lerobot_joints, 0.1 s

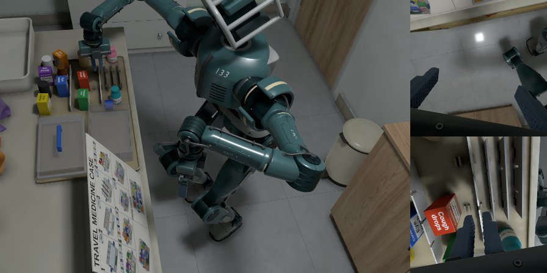R joints 128 87 -126 117 -87 91 -43, 355 -408 909, 0 0 -100, -96 30 0, 13. L joints 124 62 -106 116 111 -97 7, 381 268 1022, 0 0 -100, -72 -69 0, 110. Torso joints 325. Base. Camera 783 780 2008, -42 -48 -77, -82 57 9
{"right_j1.pos": 128.5, "right_j2.pos": 86.6, "right_j3.pos": -126.5, "right_j4.pos": 116.6, "right_j5.pos": -87.1, "right_j6.pos": 90.9, "right_j7.pos": -43.5, "right_grip.pos": 12, "left_j1.pos": 124.4, "left_j2.pos": 62.0, "left_j3.pos": -105.5, "left_j4.pos": 115.9, "left_j5.pos": 110.8, "left_j6.pos": -96.8, "left_j7.pos": 6.8, "left_grip.pos": 100, "t1.pos": 324.8, "forward.pos": 0.0, "left.pos": 0.0, "turn_left.pos": 0.0}

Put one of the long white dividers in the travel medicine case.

{"right_j1.pos": 127.6, "right_j2.pos": 88.6, "right_j3.pos": -126.7, "right_j4.pos": 116.2, "right_j5.pos": -88.7, "right_j6.pos": 90.5, "right_j7.pos": -40.9, "right_grip.pos": 12, "left_j1.pos": 124.4, "left_j2.pos": 62.0, "left_j3.pos": -105.5, "left_j4.pos": 115.9, "left_j5.pos": 110.7, "left_j6.pos": -96.9, "left_j7.pos": 6.8, "left_grip.pos": 100, "t1.pos": 324.9, "forward.pos": 0.0, "left.pos": 0.0, "turn_left.pos": 0.0}
